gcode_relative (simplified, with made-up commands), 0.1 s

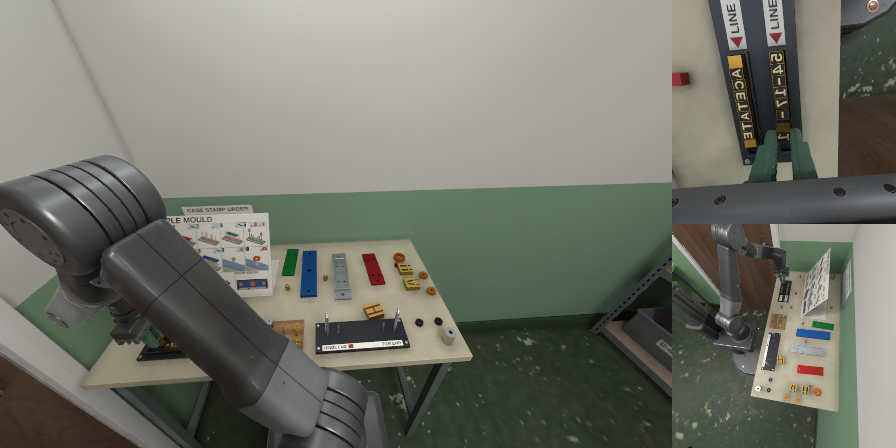R 308 454 62, 0 0 -100, -100 0 0, 13. Base. Camera -81 -4 678, 83 -6 -56, -7 -100 0

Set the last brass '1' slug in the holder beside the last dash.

G91 G1 X0.1 Y-0.4 Z-4.0 A0.0 B0.0 C0.0 S0.4
